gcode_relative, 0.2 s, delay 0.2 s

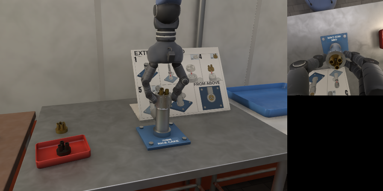R 777 -79 154, 0 0 -100, 46 89 0, 45, tips 0 -34 176, 15 34 178, -15 34 178. Camera 208 360 401, 80 -51 -33, -53 -85 1

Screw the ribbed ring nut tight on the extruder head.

G91 G1 X-0.5 Y0.5 Z0.1 A0.2 B0.1 C-10.5 S30.8
